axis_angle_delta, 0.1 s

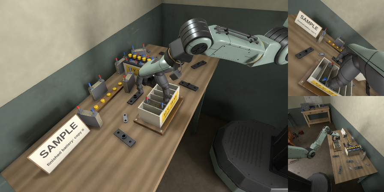R 568 435 124, 0 1 -100, 100 2 0, 58, tips 19 3 149, 20 109 150, 8 52 89, -14 48 79. Base. Camera 341 803 539, 42 -58 -70, -85 -51 -9

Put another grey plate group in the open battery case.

position: 3.4 -3.8 0.9; rotation: -0.16 0.00 0.99 4.6; gripper: 5.8; thumb: 0.0 0.0 0.0; index: 0.0 0.0 0.0; middle: 0.0 0.0 0.0; ring: 0.0 0.0 0.1
